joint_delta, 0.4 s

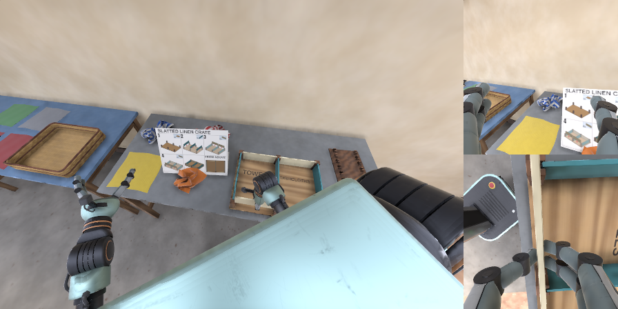R joints -24 2 117 0 -91 35, 290 -249 146, 3 -2 -100, 82 -57 4, 1, tips 0 -10 144, 12 8 146, -12 8 146. L joints -25 15 128 1 -15 92, 509 250 434, 99 -11 -5, -11 -98 -17, 126, tips 0 75 145, 12 -74 147, -12 -74 147. Torso joints 931. Base. Head -25 55. Camera 116 -30 903, 52 -24 -82, -42 -91 0

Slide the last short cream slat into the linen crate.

R500498487498513499499t500525486i500477487m500476487 L500500500499500501500 B500500500 E501500
